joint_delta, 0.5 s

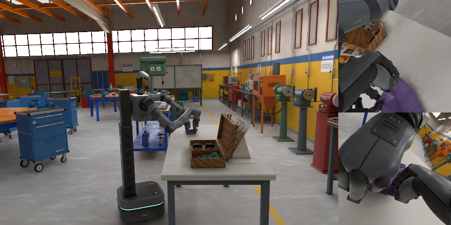R joints 32 27 -23 97 60 -81 -31, 589 -87 859, 1 1 -100, 34 94 1, 0, tips 17 44 121, 25 58 124, 6 54 123, -14 43 56. L joints 84 41 -92 103 104 -33 -41, 506 -85 858, 17 -7 -98, 26 97 -2, 0, tips 17 -45 121, 25 -58 124, 6 -54 122, -14 -42 56. Torso joints 623. Base. Camera -395 -2453 1429, 28 95 -15, 96 -29 -3

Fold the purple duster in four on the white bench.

R505500502503502494505500t502519491i499489496m500492496r500500500 L502506506504505493499500t503483493i499513495m500508496r500500500 B500500500
